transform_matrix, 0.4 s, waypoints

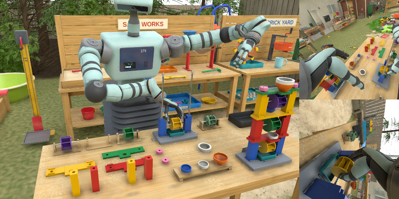R 370 109 87, 55 -2 -84, 5 100 2, 42, tips 12 11 104, 18 65 105, 4 66 106. L 476 333 381, -27 -42 -87, -84 54 0, 81, tips 13 10 103, 18 -89 104, 3 -90 105. Base. Camera 1275 -373 594, -87 34 -37, 36 93 1
right matrix: -0.836 0.054 0.545 0.370 0.055 0.998 -0.016 0.109 -0.545 0.016 -0.838 0.087; gripper: 0.042; thumb: 0.012 0.011 0.104; index: 0.018 0.065 0.105; middle: 0.004 0.066 0.106
left matrix: -0.471 -0.840 -0.270 0.476 -0.727 0.543 -0.420 0.333 0.500 -0.001 -0.866 0.381; gripper: 0.081; thumb: 0.013 0.010 0.103; index: 0.018 -0.089 0.104; middle: 0.003 -0.090 0.105
base: 0.000 0.000 0.000

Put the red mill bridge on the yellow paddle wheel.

right matrix: -0.836 0.055 0.545 0.361 0.055 0.998 -0.016 0.110 -0.545 0.016 -0.838 0.100; gripper: 0.066; thumb: 0.013 0.000 0.104; index: 0.018 0.079 0.105; middle: 0.004 0.079 0.106
left matrix: -0.470 -0.841 -0.269 0.476 -0.729 0.542 -0.418 0.334 0.497 -0.001 -0.868 0.381
